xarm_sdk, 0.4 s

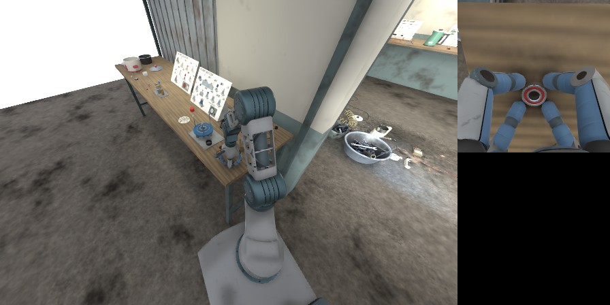R 529 -101 18, 0 0 -100, 88 -47 0, 40, tips 0 -29 157, 30 0 157, 0 30 157, -30 0 158. Base. Camera 12 132 733, 62 -27 -74, -39 -92 0
arm.set_servo_cartesian([529.4, -101.3, 17.7, 180.0, 0.2, 62.1])
arm.set_gripper_position(209)
arm.move_thumb(0.0, -28.8, 157.4)
arm.move_index(30.2, 0.0, 157.2)
arm.move_middle(0.0, 29.7, 157.4)
arm.move_ring(-29.8, 0.0, 157.6)
base.move(0.0, 0.0, 0.0)

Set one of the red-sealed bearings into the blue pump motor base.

arm.set_servo_cartesian([529.5, -101.1, 16.8, 180.0, 0.1, 62.2])
arm.set_gripper_position(159)
arm.move_thumb(0.0, -22.7, 157.4)
arm.move_index(22.4, 0.0, 157.3)
arm.move_middle(0.0, 23.6, 156.5)
arm.move_ring(-22.2, 0.0, 157.6)
